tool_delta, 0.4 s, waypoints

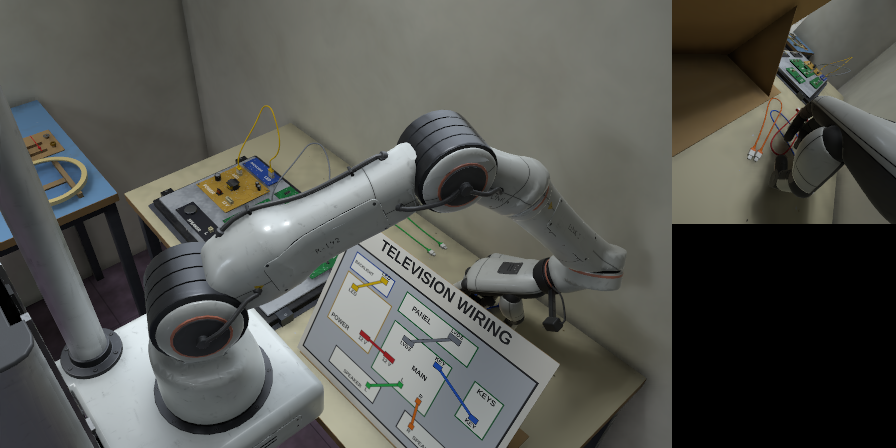R 281 947 751, -9 99 6, -83 -11 55, 16, tips 24 40 154, 24 94 156, 9 62 105, -14 57 93, -31 55 85. Base. Camera 967, 0 67 74, 100 0 0

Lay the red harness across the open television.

R499498505501500500501t500499500i500500500m500500500r500500500l500500500 B500500500
